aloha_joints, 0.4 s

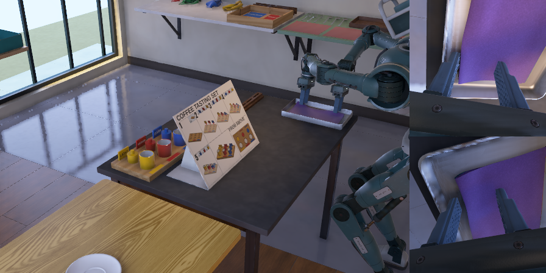R joints 92 44 -110 130 -100 64 -93, 318 -102 40, 0 19 -98, 0 98 19, 46. L joints 83 -21 -97 40 83 -92 61, 491 -109 40, 0 20 -98, 0 98 20, 46. Torso joints 296. Base. Camera -245 2008 1007, 47 -75 -47, -85 -53 0
[1.448, -0.360, -1.687, 0.702, 1.455, -1.612, 1.069, 0.42, 1.614, 0.760, -1.915, 2.273, -1.742, 1.125, -1.616, 0.42, 0.296, 0.000, 0.000, 0.000]

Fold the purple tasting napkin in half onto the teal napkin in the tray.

[1.492, -0.300, -1.625, 0.799, 1.477, -1.625, 1.097, 0.42, 1.688, 0.723, -1.870, 2.284, -1.648, 1.225, -1.590, 0.42, 0.296, 0.000, 0.000, 0.000]
